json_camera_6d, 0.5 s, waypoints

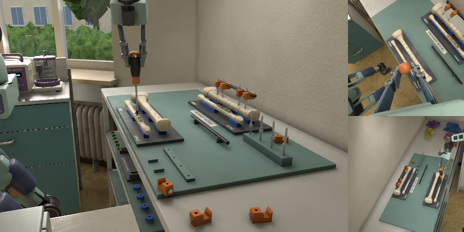R -120 -173 965, 1 78 63, 100 0 -2, 32. Base. Camera 357, 0 -96 -29
{"arm": {"position": [-0.120, -0.173, 0.965], "rotation": [0.012, -0.629, 0.777, 1.000, 0.000, -0.016], "gripper": 0.032}, "base": [0.000, 0.000, 0.000]}

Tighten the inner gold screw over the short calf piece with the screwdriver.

{"arm": {"position": [-0.117, -0.184, 0.959], "rotation": [-0.077, -0.628, 0.775, 0.997, -0.028, 0.077], "gripper": 0.000}, "base": [0.000, 0.000, 0.000]}
